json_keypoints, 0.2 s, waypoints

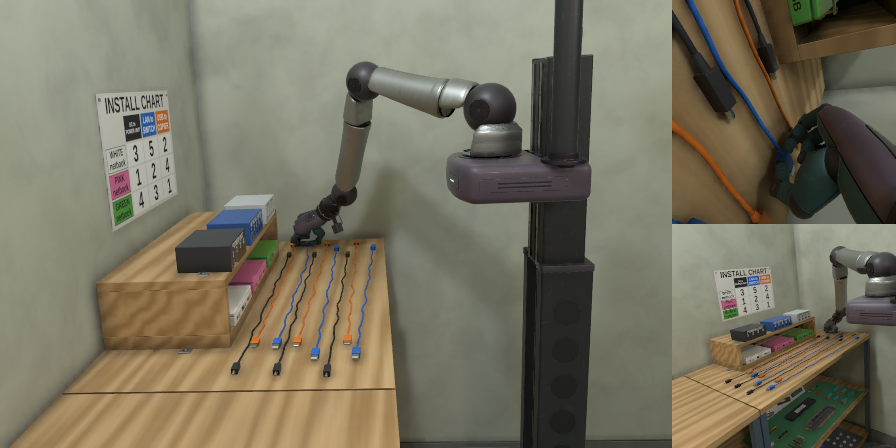R 536 -432 4, 7 -57 -82, 99 12 0, 3, tips 17 34 106, 18 59 108, 7 44 67, -10 40 59, -21 39 54. Base. Camera 341 1432 496, 5 -97 -22, -100 -4 -5
{"arm": {"points": [528.1, -363.8, 101.8, 524.9, -433.6, 3.6, 547.7, -430.9, 3.6], "thumb": [17.3, 33.6, 106.1], "index": [18.1, 59.4, 107.9], "middle": [6.6, 43.6, 66.6], "ring": [-9.6, 39.8, 59.2], "little": [-21.1, 39.4, 53.8]}, "base": [0.0, 0.0, 0.000]}

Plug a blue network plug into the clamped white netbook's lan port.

{"arm": {"points": [527.7, -351.7, 121.9, 526.4, -421.2, 23.6, 546.3, -418.7, 23.5], "thumb": [18.3, 41.6, 102.1], "index": [20.1, 51.4, 102.9], "middle": [6.6, 43.5, 64.4], "ring": [-9.7, 40.9, 56.9], "little": [-21.1, 40.5, 52.3]}, "base": [-0.1, 0.0, 0.000]}
